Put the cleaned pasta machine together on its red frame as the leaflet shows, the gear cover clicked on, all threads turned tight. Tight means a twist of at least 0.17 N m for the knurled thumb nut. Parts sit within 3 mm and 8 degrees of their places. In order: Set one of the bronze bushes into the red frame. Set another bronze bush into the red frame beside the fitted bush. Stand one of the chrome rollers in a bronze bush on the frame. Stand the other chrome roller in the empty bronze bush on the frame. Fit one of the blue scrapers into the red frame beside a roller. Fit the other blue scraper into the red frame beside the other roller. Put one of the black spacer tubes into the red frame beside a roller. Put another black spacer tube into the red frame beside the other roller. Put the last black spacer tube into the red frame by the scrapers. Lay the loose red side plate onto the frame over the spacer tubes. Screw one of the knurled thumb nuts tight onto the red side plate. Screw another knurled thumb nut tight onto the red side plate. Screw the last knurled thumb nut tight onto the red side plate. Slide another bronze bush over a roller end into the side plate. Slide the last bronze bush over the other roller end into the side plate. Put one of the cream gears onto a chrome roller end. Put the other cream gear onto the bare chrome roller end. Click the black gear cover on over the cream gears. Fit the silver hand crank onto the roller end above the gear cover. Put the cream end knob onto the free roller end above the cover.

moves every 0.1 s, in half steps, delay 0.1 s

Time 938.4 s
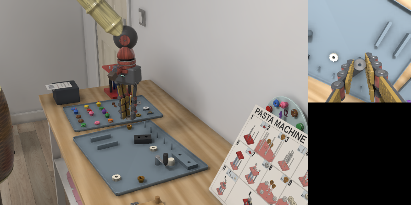C522 R475653607500600500411500546022e398511604

R476470605501464502500
R476472605502466500500
R474474605502466500500
R474474605502464500500
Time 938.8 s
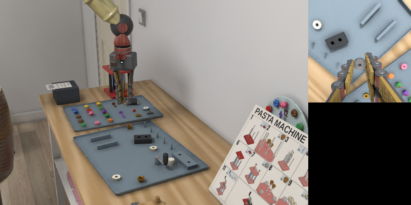C522 R470648626500600500403500524022e394508612

R474474605500464500500
R474476605500464500500
R474476605502464500500
R474476605502464500500
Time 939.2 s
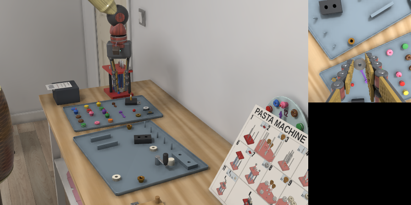C522 R465643652500600499400500494022e389505625

R476478605502464500500
R476480605502464500500
R476480605502464500500
R474480603502464500500
